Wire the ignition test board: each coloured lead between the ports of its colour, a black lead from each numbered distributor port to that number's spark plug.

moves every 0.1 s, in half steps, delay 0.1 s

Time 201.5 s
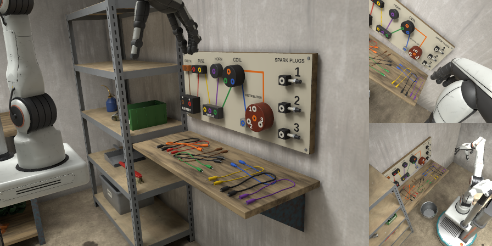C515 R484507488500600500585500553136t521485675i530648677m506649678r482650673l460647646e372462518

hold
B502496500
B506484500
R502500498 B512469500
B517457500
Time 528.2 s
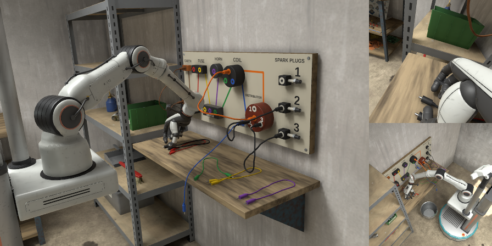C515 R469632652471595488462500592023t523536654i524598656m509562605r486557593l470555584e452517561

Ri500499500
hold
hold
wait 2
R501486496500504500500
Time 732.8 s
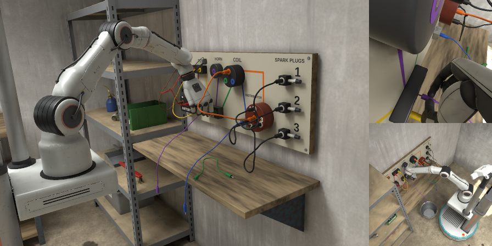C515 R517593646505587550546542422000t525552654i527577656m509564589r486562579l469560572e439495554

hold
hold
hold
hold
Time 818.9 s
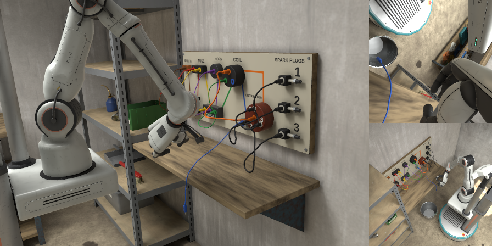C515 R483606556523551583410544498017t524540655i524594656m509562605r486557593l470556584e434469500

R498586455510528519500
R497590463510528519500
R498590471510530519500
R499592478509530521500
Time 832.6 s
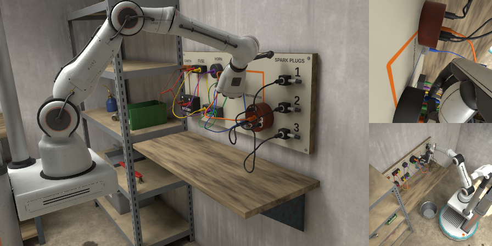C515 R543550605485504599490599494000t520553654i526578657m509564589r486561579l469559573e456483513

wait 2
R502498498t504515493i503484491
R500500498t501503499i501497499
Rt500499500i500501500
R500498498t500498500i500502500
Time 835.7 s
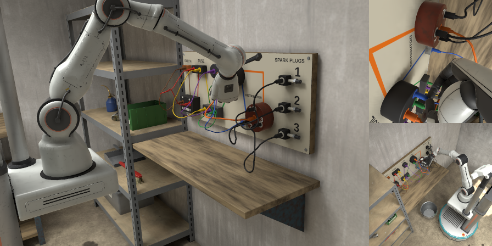C515 R538551602489496599507600505000t524553655i526575657m509561605r486557593l470555584e447476509

Rt501506497i501494497m500500497l500501497
Rt501507497m500500497r500501497l500501497
Ri501493496m500500496r499501497l501501497
Rt501508497m500500496r499501496l501501497
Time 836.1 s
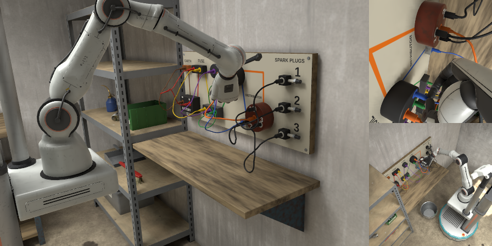C515 R538551602489496599507600505000t524554655i526575657m509562601r486558589l469556581e447476509

Rt501509496i501492495m500500496r500501496l500501497
Ri502491495m500500496r500501496l500500497
Rt501510496m500500496r500501497l500500497
Rt501510495i502490494r500501497
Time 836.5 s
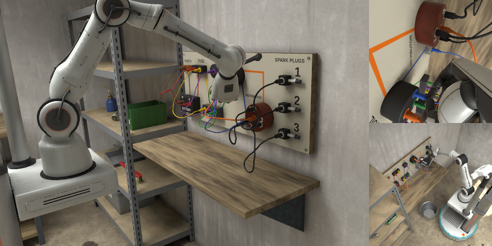C515 R538551602489496599507600505000t524554655i526575657m509562596r486559585l469557577e447476509

Rt502511495m500501498l501501498
R500494498t502512494i502489493
R500488498i503488493
R502484498t502513494m500500498r499501499l500500499
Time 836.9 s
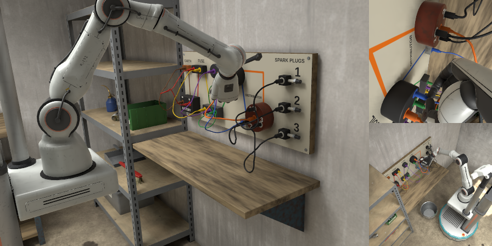C515 R538550602489496599507600505000t524555655i526576658m509563593r486560583l470558575e447476509

R504484499t502513493i503486492
R508484501m500500499
R512486502t500513493i500483490m500500501l501500500
Rt500513493i499482489r500499501l501500501
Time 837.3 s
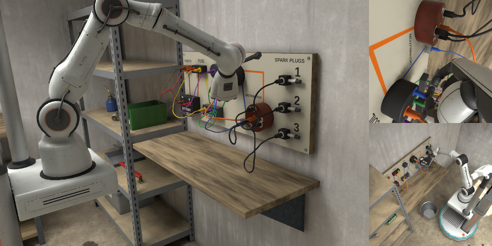C515 R537549602489497599506600504000t527557655i531578659m509563592r485560582l469558574e447476509

R518486504m500499502
Rt501514492i500481488
R514488504t503514492r500500501l501500501
R513488506t504515492i504480488
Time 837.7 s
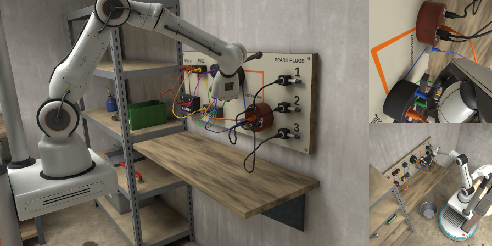C515 R538549602489496599506600504000t523557654i526578659m509562594r486559583l469558575e447476509

R515488506
R517488506t504516491
R519488509i504479487r500500499
hold
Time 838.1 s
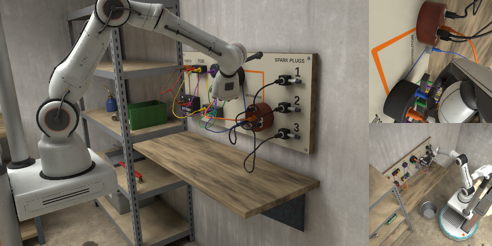C515 R539549602489497599506600504000t523558654i526578658m509562594r486560584l470558576e448477509

Rt505517490i505478486m500501499l500500499
hold
Rt505518489i505477485r500500499
R517488506
R514488504t505519489i505476485m500500499r500501499
R508488501
R504488499t505521488i506475484r500501499l501501499
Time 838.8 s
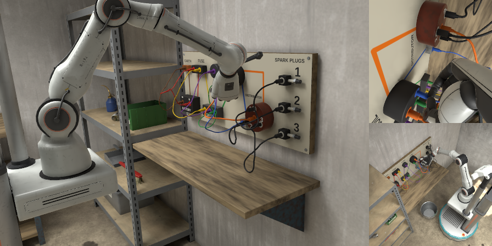C515 R539549602489496599506600504000t523558654i526578658m509563593r486560582l469558575e448477509

R499488496
R495488493t505522487i506474483m500500499r500500498
R491490491t505522486i506473482l500500499
R493490491
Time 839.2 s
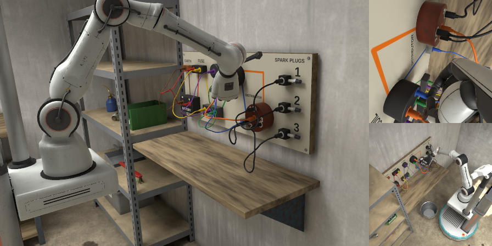C515 R538549602489496599506600505000t524558654i526578659m509563592r486561581l470559574e447476509

Rt504523485i506472481m500501499r499501499
Rt503524484i506472480
R499490494t503524484m500501499
Rm500500499l500501499
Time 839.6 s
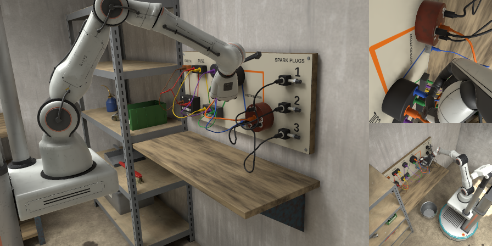C515 R537549602489496599506600505000t526559655i526577658m509564590r486561580l469559573e446476509

Ri506472481r500500499
hold
R501492494
R503492496500500500500
R504492497
hold
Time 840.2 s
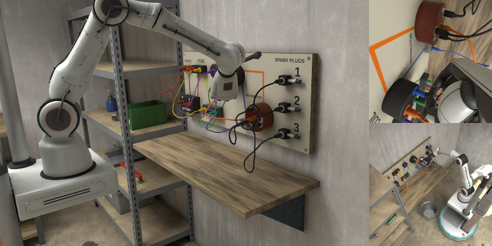C515 R537549602488496599506600504000t526559655i526576658m510564589r486561579l468560572e446476509

R506494497
hold
R508494499
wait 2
R504496499t502520486i506476483m500500501r500500501l501499501
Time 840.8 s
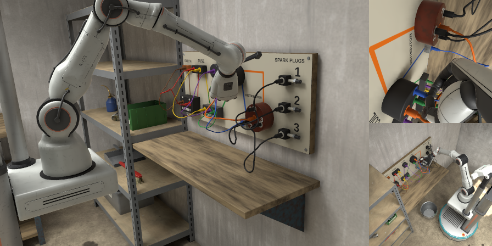C515 R537549602488496599505600504000t526559655i526576658m510564589r486561579l468560572e447476509

R502498498t500505495i502491491m499501505r500497504l502497504
R500498498t498488500i499510497m500498507r500499507l501498506
R500498498t498481500i498517499m499498513r500498508l501498507
Rt497479501i498518500l500499505
R499500496t499488501i498511501m500500507r500500503
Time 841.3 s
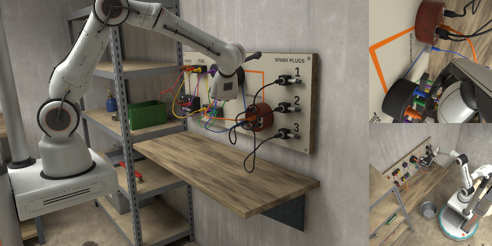C515 R537549602489496599506600505001t525550654i526584655m509562597r486559586l469557578e446476509

Rt500497500i500503500m500500503r500500503l500500502
R497500494i500499500m500500502r500500503l501500502
R495500479r500500503l501500502
R491500460r500500502l501500502
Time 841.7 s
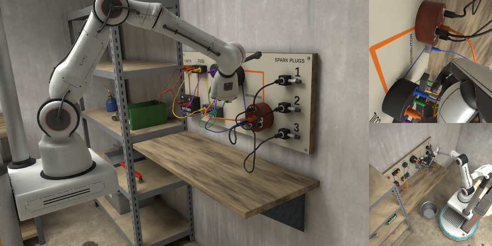C515 R537549602489496599506600505018t524539655i524595656m509562605r486558591l469556582e446476509

R481494443r500499502l500500502
R469486433
R453474431r500499501l501499501
R440466433
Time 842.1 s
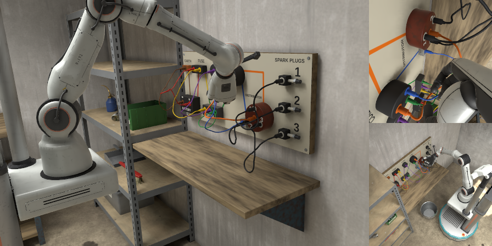C515 R534548591489496599506600505017t524540654i524594656m509562605r486558593l469556584e442472505

R434462435
R432462434
R432462434
R432464436
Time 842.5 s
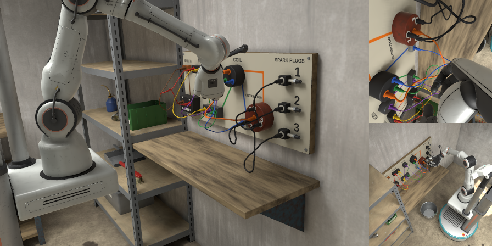C515 R520540577490496599506600504017t524540654i524594656m509562605r486557594l470555585e426466499

R429472440
R425480442
R426490448
R431496454
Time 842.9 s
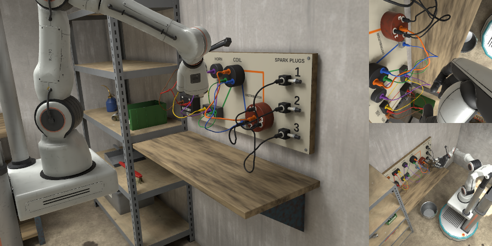C515 R505534565490496599506600504017t524540654i524594656m509562605r486557594l470555585e409463497

R444500464
R459500472
R478500483
R491500493
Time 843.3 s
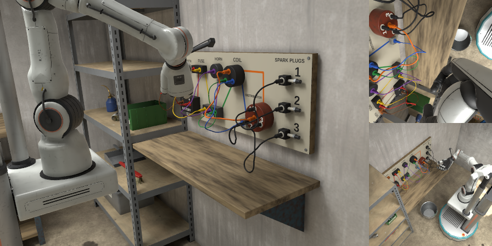C515 R492534556490496599506600504017t524540654i524594656m509562605r486557594l470555585e397462497

hold
hold
hold
hold
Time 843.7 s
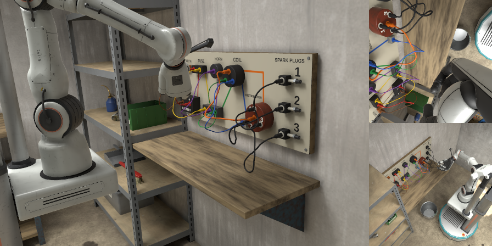C515 R492534556489496599506600505017t524540654i524594656m509562605r486557594l470555585e398462497

hold
hold
hold
hold
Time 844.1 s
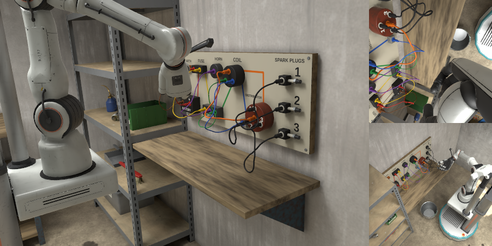C515 R492534556489496599506600505017t524540654i524594656m509562605r486557594l470555585e398462497

hold
hold
hold
hold
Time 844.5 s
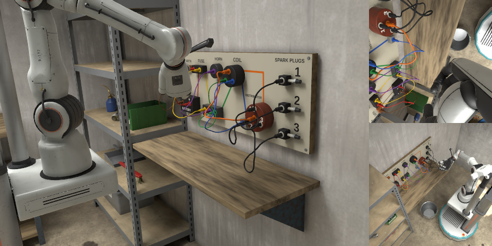C515 R492534556489496599506600505017t524540654i524594656m509562605r486557594l470555585e398462497

done
